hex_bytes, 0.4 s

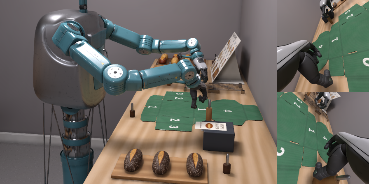R 263 511 1531, 13 99 5, 60 -12 79, 32, tips 16 14 109, 16 78 109, 6 43 75. L 327 510 1897, 4 99 -12, -33 12 94, 30, tips 16 -15 108, 16 -78 108, 6 -43 74. Base. Camera 593, 0 28 96, 100 0 0

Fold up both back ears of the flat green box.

7E57EDA5A86D8027F1B4E8088107DA8067F87EA8008018077A1811A5479C803802B0880680E7EB8007E8801800800800800800800
